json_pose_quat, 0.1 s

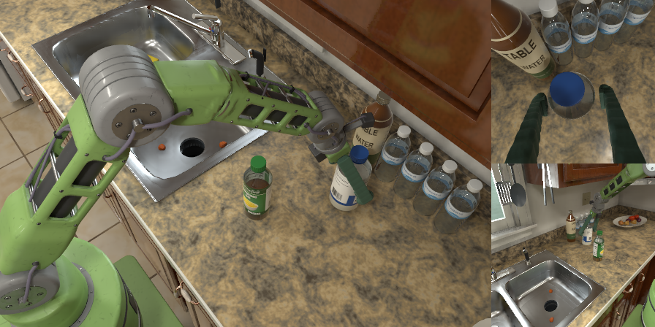R 787 -176 114, 41 -10 -91, -24 -97 0, 110. Camera 196 -503 1050, 36 45 -82, 78 -63 0
{"arm": {"position": [0.787, -0.176, 0.114], "rotation": [0.024, 0.969, -0.117, 0.214], "gripper": 0.110}}

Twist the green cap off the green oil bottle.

{"arm": {"position": [0.755, -0.169, 0.131], "rotation": [0.024, 0.969, -0.118, 0.216]}}
